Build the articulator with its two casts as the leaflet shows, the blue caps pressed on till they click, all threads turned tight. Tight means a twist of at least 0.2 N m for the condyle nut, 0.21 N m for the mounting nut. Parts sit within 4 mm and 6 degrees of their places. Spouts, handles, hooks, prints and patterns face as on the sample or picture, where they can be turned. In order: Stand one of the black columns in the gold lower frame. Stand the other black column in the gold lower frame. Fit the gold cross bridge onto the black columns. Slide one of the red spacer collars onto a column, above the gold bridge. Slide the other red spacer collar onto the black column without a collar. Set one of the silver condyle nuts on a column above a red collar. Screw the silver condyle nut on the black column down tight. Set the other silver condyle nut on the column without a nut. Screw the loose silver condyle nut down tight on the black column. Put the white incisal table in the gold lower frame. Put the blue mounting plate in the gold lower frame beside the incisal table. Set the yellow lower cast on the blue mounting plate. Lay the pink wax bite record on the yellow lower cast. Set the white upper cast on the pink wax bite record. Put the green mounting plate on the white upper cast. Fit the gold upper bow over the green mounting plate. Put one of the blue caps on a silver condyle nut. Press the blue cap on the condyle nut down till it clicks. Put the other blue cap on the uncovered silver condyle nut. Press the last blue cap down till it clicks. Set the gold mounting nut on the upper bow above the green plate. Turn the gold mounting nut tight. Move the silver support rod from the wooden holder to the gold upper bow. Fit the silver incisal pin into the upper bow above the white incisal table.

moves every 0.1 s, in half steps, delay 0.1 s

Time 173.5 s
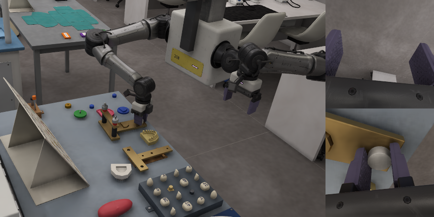C531 R504732597500600501550500586030e443663647 L586653520500600500432500574094e661621550

hold
hold
R500498498500500500538
R500482498500498500500
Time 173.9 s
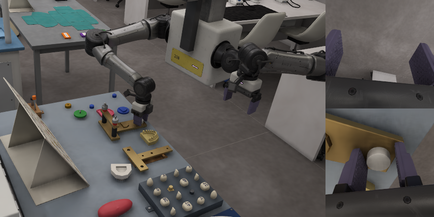C531 R504733597500600500550500587040e443664647 L586653520500600500432500574094e661621550

R496466502500496500500
R483464522500488500500e481464522
R467474547500478500500
R454486565500470500500
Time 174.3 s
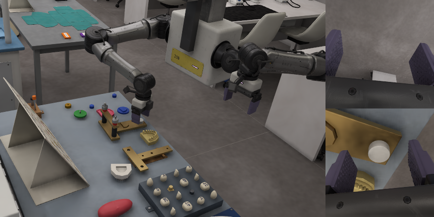C531 R503728599500600500547500589077e442660649 L586653520500600500432500573094e661621550

R448494573500464500500
R446500577500464500500
R448502573500466500500
R457504559500472500500
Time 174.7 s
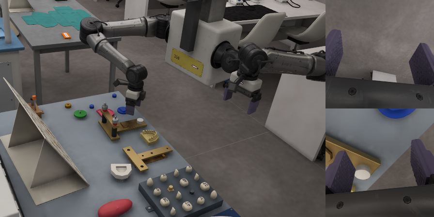C531 R492726613500600500524500597078e433656664 L586653520500600500432500574094e661621550

R471504541502480500500
R486502520500490500500
hold
hold
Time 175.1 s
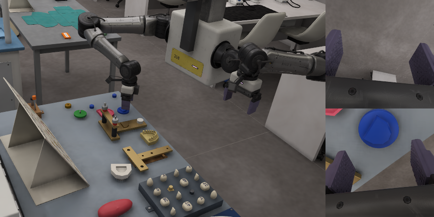C531 R486726622500600500510500600078e429655676 L586653520500600500432500574094e661621550

R500500500502500500500
hold
hold
R486524500500496500500
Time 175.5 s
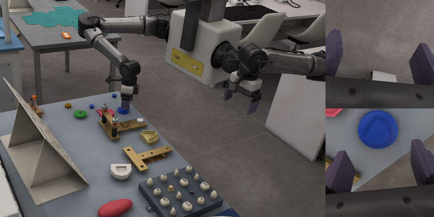C531 R486726622500600500509500600078e429655676 L586653520500600500432500574094e661621550

R476544503500494500500e498516510
R478552505500496500500
R490540502
R498526500
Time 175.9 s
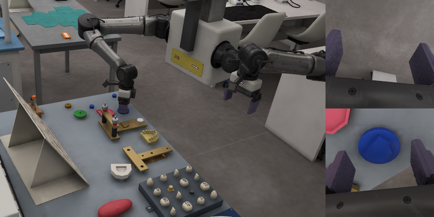C531 R482733623500600500506500600078e429657677 L586653520500600500432500574094e661621550

R500508500500498500500
hold
R498498500500500500460
R500500500500500500460
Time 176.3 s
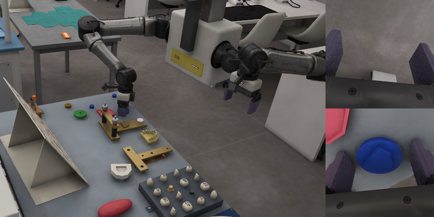C531 R482736623500600500506500600078e429659677 L586653520500600500432500574094e661621550

R500500500500500500460
hold
R500500500500500500460
R500500500500500500460
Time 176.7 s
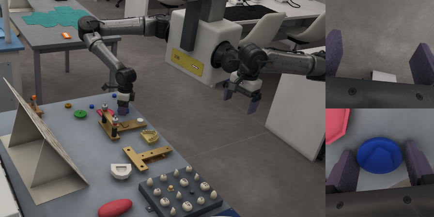C531 R482736623500600500506500600061e429659677 L586653520500600500432500574094e661621550

R500500500500500500490
R500500500500500500490
R500500500500500500490
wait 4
R502482496500502500500
R502466486
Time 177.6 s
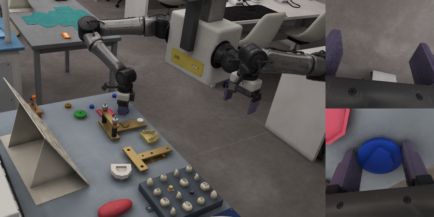C531 R482736623500600500506500600057e429659677 L586653520500600500432500574094e661621550

R505460460500506500500
R510464432500512500500
R514470410500516500500
R516476398500516500500
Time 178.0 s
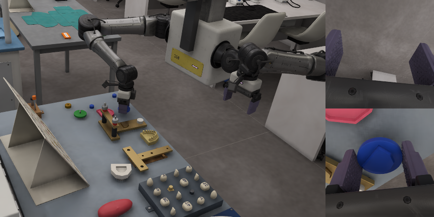C531 R483728613500600500512500599057e430656672 L586653520500600500432500574094e661621550

R515484396500514500500e536492417
R516492402498514500500
R512502422498512500500
R509512448500508500500
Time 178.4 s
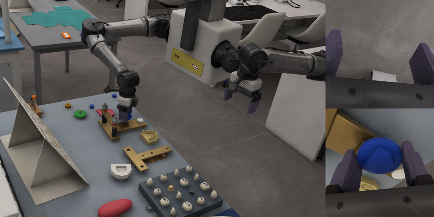C531 R486726592500600500522500597057e437655655 L586653520500600500432500574094e661621550

R503510476500504500500
hold
hold
hold
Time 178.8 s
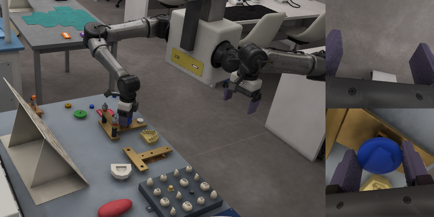C531 R487727588500600500525500597057e441656650 L586653520500600500432500574094e661621550

R500512500
R498524500
R498530500
R500524500
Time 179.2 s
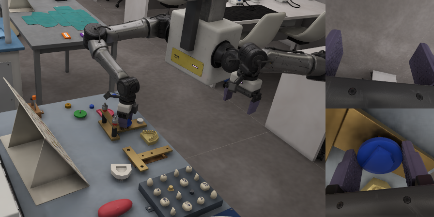C531 R487730588500600501525499597057e441658650 L586653520500600500432500574094e661621550

R500514500
hold
hold
R500504500500500500512
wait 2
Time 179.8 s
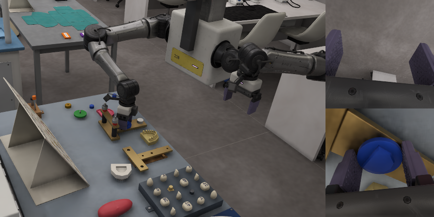C531 R487732588500600500525500597057e441660650 L586653520500600500432500574094e661621550

hold
hold
hold
R500490500500498500526
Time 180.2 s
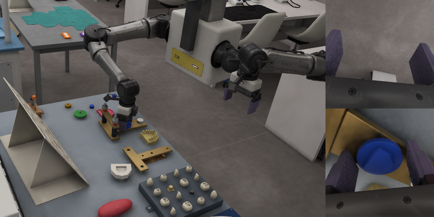C531 R487733588500600500525500597069e441660650 L586653520500600500432500574094e661621550

R500474500
R506464496500494500500
R518468492500484500500
R534474485500474500500
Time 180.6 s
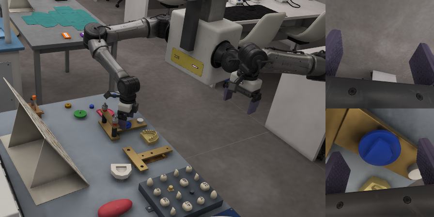C531 R488728587500600500522500598094e441658650 L586653520500600500432500574094e661621550

R546480481500468500500
R549484477500464500500
R551488477500462500500
R553490477500462500500
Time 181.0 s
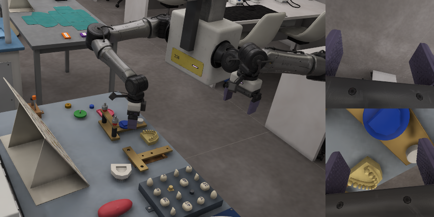C531 R498723583500600500495500600094e446655642 L586653520500600500432500574094e661621550

R553492477500464500500
R553496477500464500500
R553498477500464500500
R553500477500464500500
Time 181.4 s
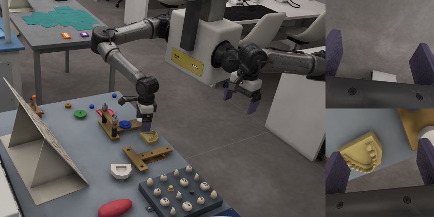C531 R508722578500600500472500596094e452655636 L586653520500600500432500574094e661621550

R551504477500466498500
R544508481498470498500
R532512487498476500500
R518512494500484500500
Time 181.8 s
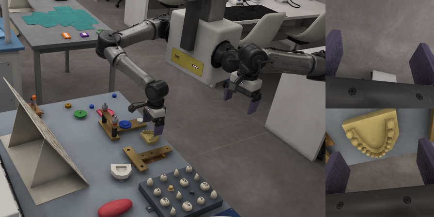C531 R518723574500600500450501587094e459656629 L586653520500600500432500574094e661621550

hold
R500502500
hold
hold
R492514494
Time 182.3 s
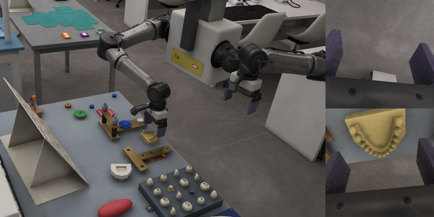C531 R519725573500600500446500584094e461658627 L586653520500600500432500574094e661621550

R482528488
R478540489
R482542490
R488538494498498502500
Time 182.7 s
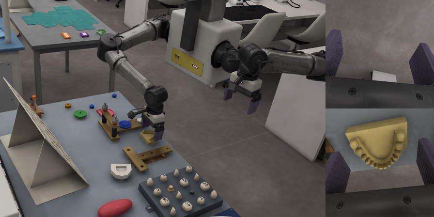C531 R516729572501600500446500584094e461660628 L586653520500600500432500574094e661621550

R496528496
R500516498500500500500
hold
hold
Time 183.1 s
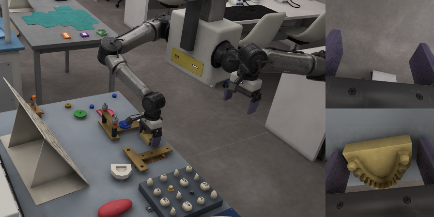C531 R515736571500600500446500584094e462664628 L586653520500600500432500574094e661621550

R500498500500500500460
R500498500500500500460
R500500500500500500460
hold
hold
